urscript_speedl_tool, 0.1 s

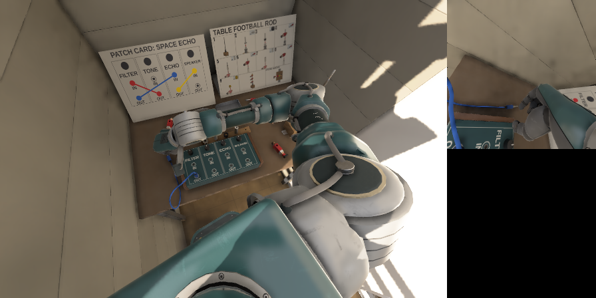R -185 536 254, 2 99 15, -99 1 10, 14, tips 15 26 124, 15 67 125, 7 44 74, -10 40 66, -22 39 59. Head -30 63. Camera 1396, 0 89 45, 100 0 0

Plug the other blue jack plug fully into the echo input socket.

speedl(in_tool([-0.007, 0.059, 0.038, -0.07, -0.63, -0.15]), a=5)
rq_move(219)
set_thumb([0.000, 0.000, 0.000])
set_index([0.000, 0.000, 0.000])
set_middle([0.000, 0.000, 0.000])
set_ring([0.000, 0.000, 0.000])
set_little([0.000, 0.000, 0.000])
set_head([0.00, 0.00])
